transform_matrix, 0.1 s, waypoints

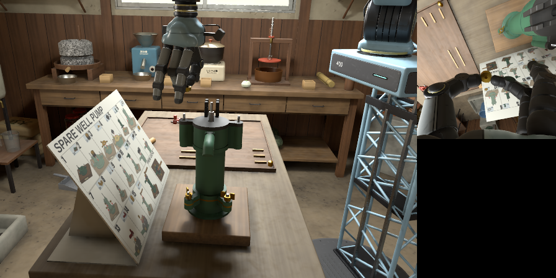R 719 89 1178, 0 -1 -100, 60 80 -1, 17, tips 0 -22 158, 30 95 176, 0 18 160, -30 95 176. Base. Camera 859 985 1392, -21 -90 -37, -98 21 2
matrix: -0.801 0.599 -0.001 0.719 0.599 0.801 -0.007 0.089 -0.003 -0.006 -1.000 1.178; gripper: 0.017; thumb: 0.000 -0.022 0.158; index: 0.030 0.095 0.176; middle: 0.000 0.018 0.160; ring: -0.030 0.095 0.176
base: 0.000 0.000 0.000

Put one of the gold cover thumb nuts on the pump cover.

matrix: -0.808 0.590 -0.001 0.732 0.590 0.808 -0.003 0.148 -0.001 -0.003 -1.000 1.198; gripper: 0.003; thumb: 0.000 -0.017 0.156; middle: 0.000 0.011 0.157
base: -0.001 0.000 0.000
